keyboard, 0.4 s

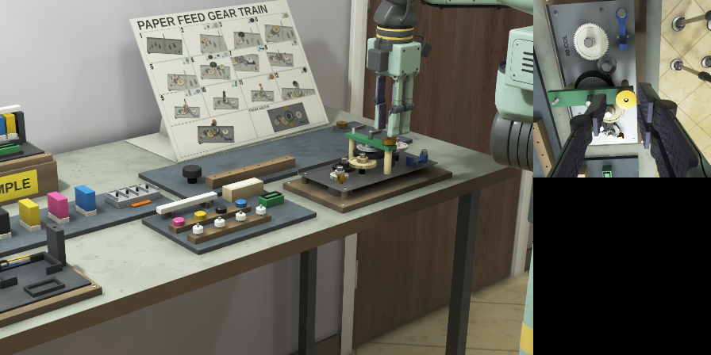R 223 445 1529, 0 100 0, 59 0 -81, 34. Base. Camera 570, 0 34 94, 100 -1 0

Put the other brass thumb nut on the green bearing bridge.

> a13 r7 w84 q7 z2
